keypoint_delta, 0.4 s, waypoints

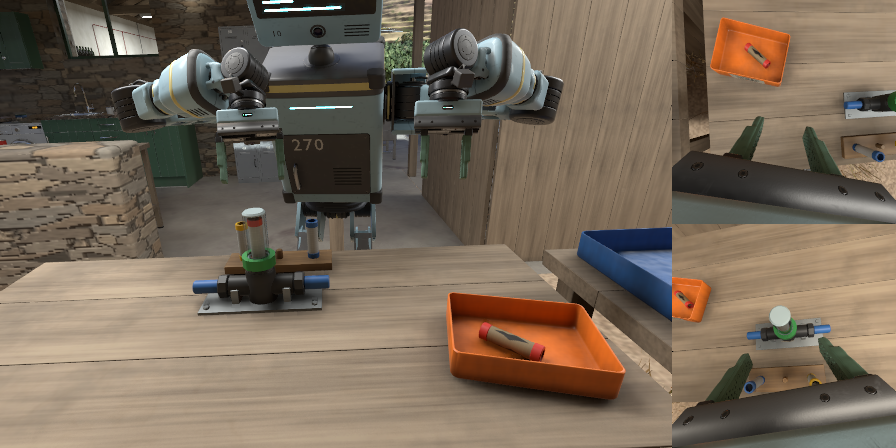R -159 157 667, 8 85 -52, -99 0 -16, 92. L 187 157 641, -9 92 -38, -97 1 24, 55. Camera 380, -1 36 93, 100 3 0

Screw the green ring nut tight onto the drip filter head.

done
